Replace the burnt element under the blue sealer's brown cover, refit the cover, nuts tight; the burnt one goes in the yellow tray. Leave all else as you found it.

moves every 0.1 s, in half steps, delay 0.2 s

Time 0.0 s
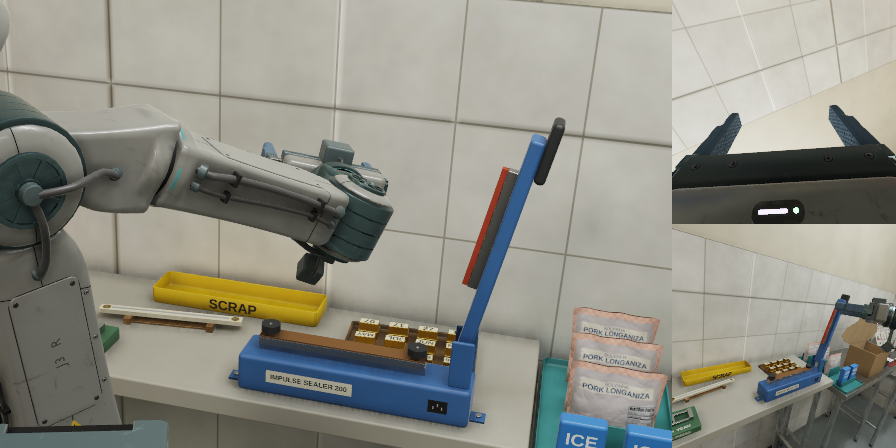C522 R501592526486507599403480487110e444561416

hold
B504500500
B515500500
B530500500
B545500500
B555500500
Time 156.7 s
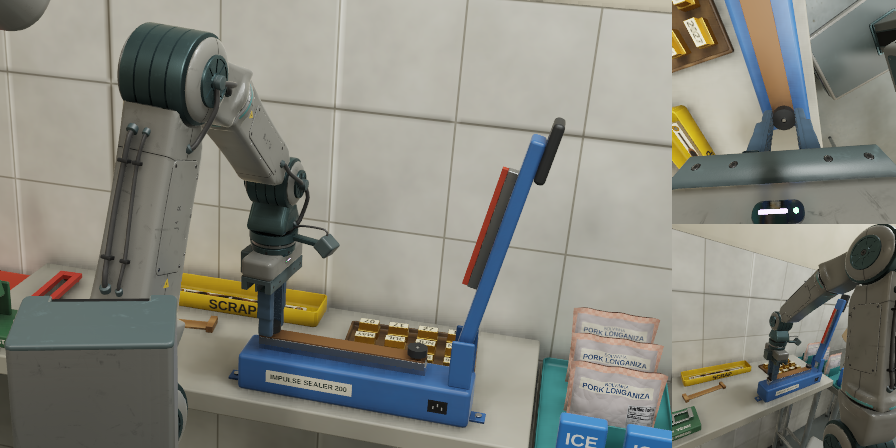C522 R487672569500600500450500413026e462562502

R500498500500566500500
R500498500500542500500
R500498500500522500500
hold
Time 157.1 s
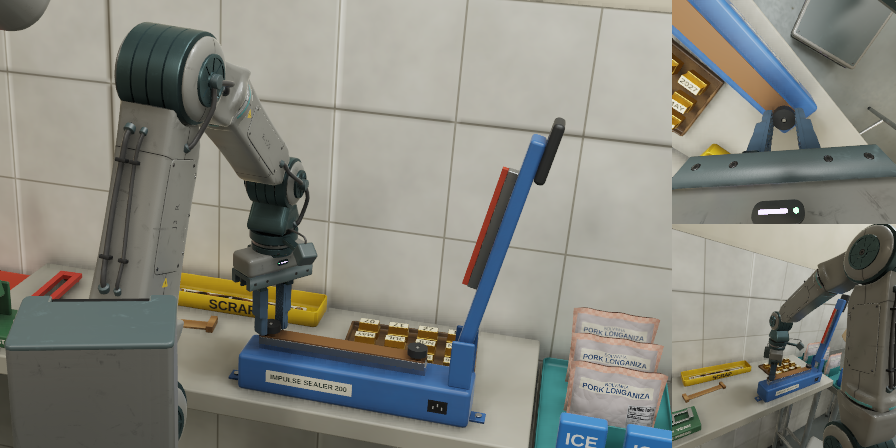C522 R487672569500600500416500445026e461562502

hold
R500498500500526500500
R500498500500546500500
R500498500500552500500
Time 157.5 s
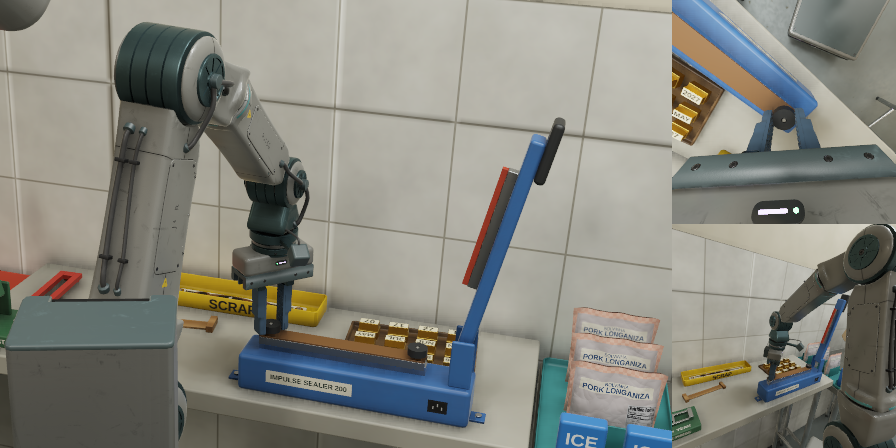C522 R487672569500600500414500449026e461562502

R500498500500544500500
R502498498500528500500
hold
hold
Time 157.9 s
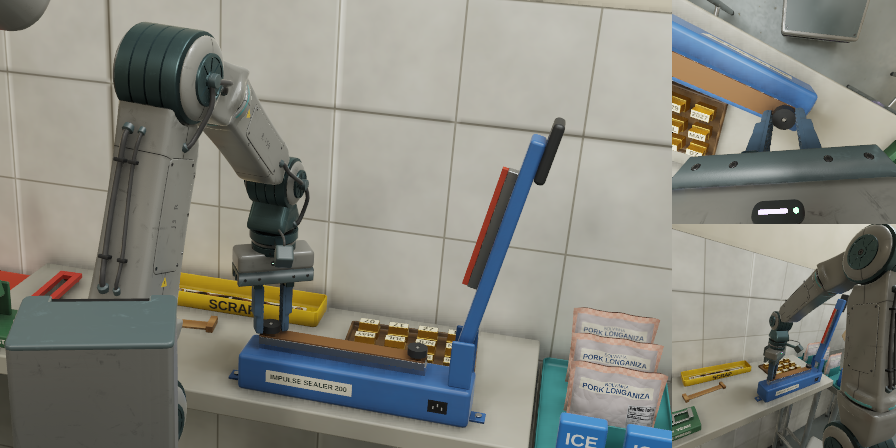C522 R487672569500600500403500476027e461562502

R500498500500504500515
hold
hold
hold
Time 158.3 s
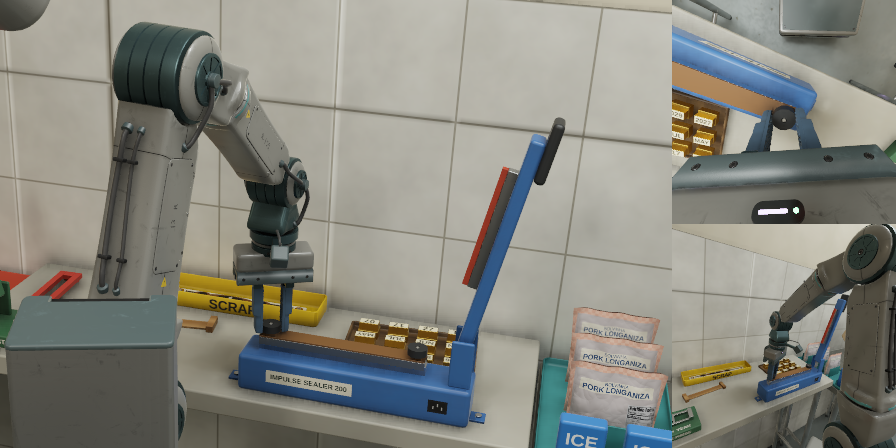C522 R487672569500600500402500478042e460562502

hold
R500494500
R500482500500500500540
R500464500506500497540
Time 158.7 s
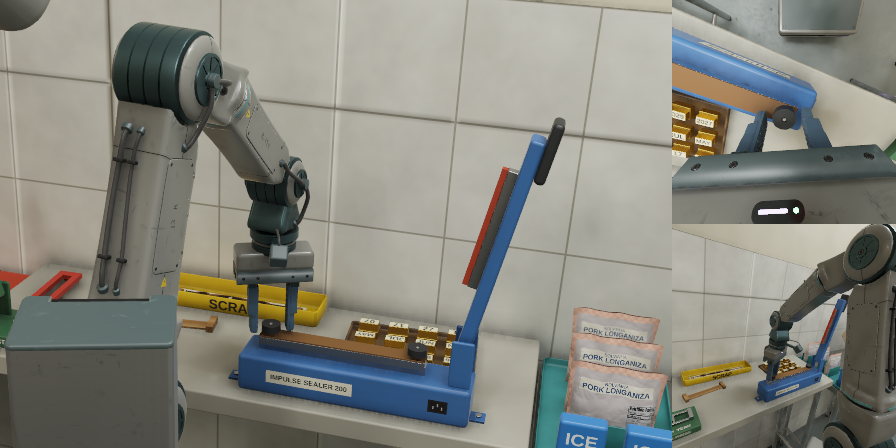C522 R487672569500600500402500479042e460562502

R500450498511500494540
R497436494526500488538
R496430490538500484500
R496432488542500483500e433494395
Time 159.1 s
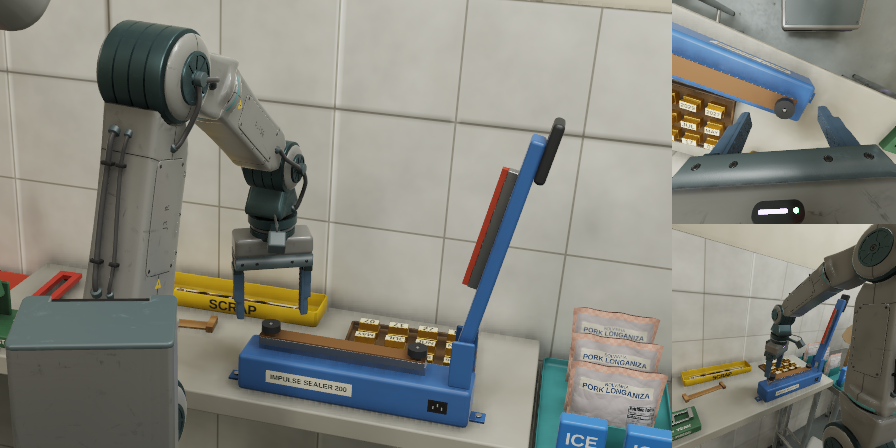C522 R487662569504600509402505479109e455560493

R496444490536500486500
R499458494528500487500
R497468494521500491500
R497476494514500496500
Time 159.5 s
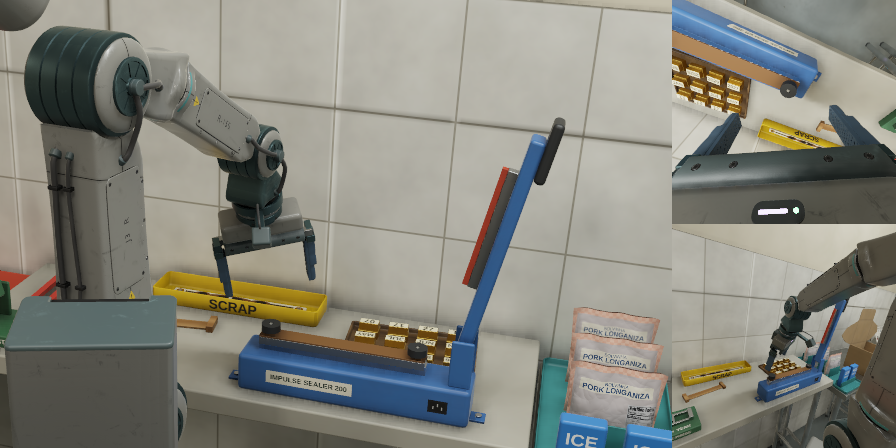C522 R486651567514593534404521483110e443559474

R500486498
R500494500
R500498500500500500500
hold
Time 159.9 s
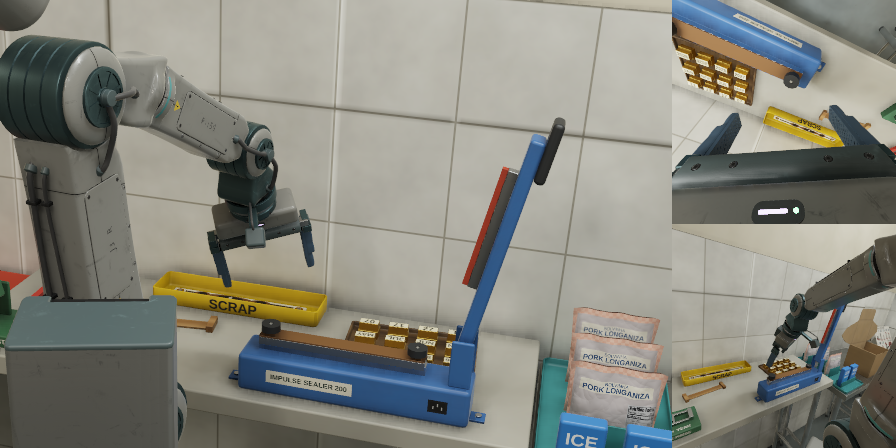C522 R486647566516591539404524484110e441560470

hold
hold
hold
hold
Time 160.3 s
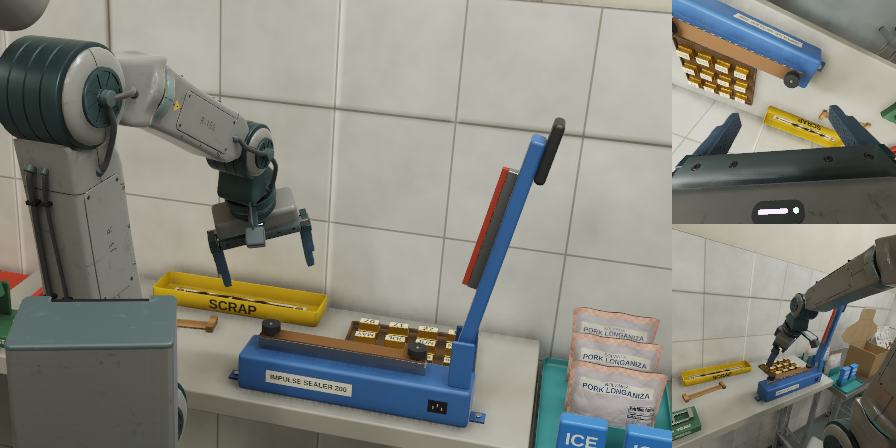C522 R486647566516591539404524484110e440560470

hold
hold
hold
hold
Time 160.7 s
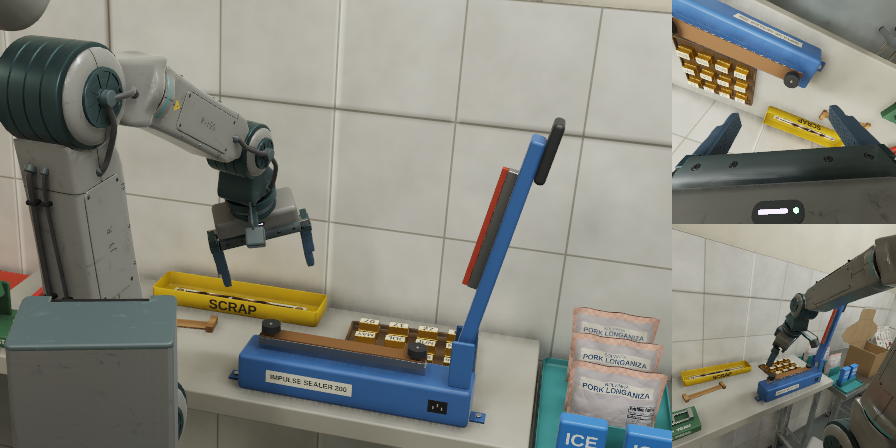C522 R486647566516591539404524484110e440560470

hold
hold
hold
hold
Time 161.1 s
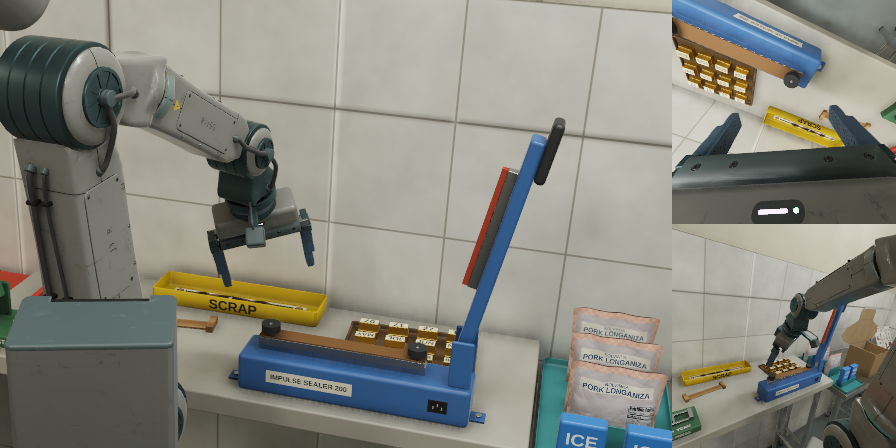C522 R486647566516591539404524484110e440560470

done
